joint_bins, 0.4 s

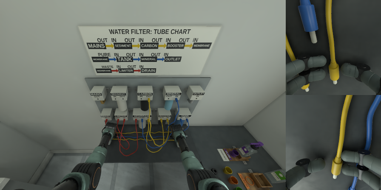R joints 16 0 59 -13 -71 -2, 502 -290 1, 7 -22 -97, 99 11 4, 23, tips 0 -21 129, 12 19 130, -12 19 130. L joints 20 -1 53 -14 -69 -2, 520 281 1, 7 21 -97, -99 13 -5, 21, tips 0 20 130, 12 -18 130, -12 -19 131. Torso joints 891. Base. Head 0 41. Camera 137 0 861, 75 0 -66, 0 -100 0

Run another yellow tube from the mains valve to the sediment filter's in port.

128 128 128 128 128 128 30 128 132 128 128 125 128 128 124 128 128 128 128 128 128 128 29 128 125 128 128 132 128 128 132 128 128 128 128 128 128 128
